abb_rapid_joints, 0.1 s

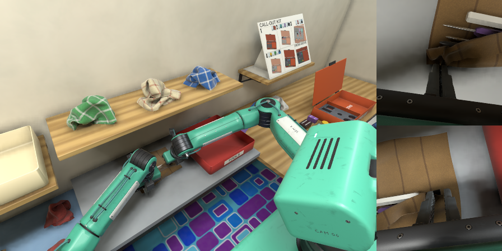R joints 94 23 -103 99 -119 74 -95, 665 -48 871, 50 -2 -87, -4 -100 0, 17. L joints 69 32 -68 104 67 -100 63, 592 118 859, 15 -1 -99, -4 -100 0, 2. Torso joints 544. Base. Camera 65 281 1605, 64 -46 -61, -59 -81 -1
T_ROB_R: MoveAbsJ [94.1,23.3,-102.6,99.2,-118.9,73.8,-94.8], vmax, fine, tool0;
T_ROB_R: g_MoveTo 17.0;
T_ROB_L: MoveAbsJ [68.8,31.7,-68.3,104.2,66.7,-99.7,63.2], vmax, fine, tool0;
T_ROB_L: g_MoveTo 1.6;
Set_torso [544.2];
Set_base [0.0,0.0,0.0];

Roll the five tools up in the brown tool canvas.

T_ROB_R: MoveAbsJ [94.7,23.5,-102.3,99.8,-118.3,74.3,-94.8], vmax, fine, tool0;
T_ROB_L: MoveAbsJ [69.3,32.1,-68.0,105.3,65.8,-99.5,63.6], vmax, fine, tool0;
T_ROB_L: g_MoveTo 1.7;
Set_base [-0.1,-0.1,0.0];
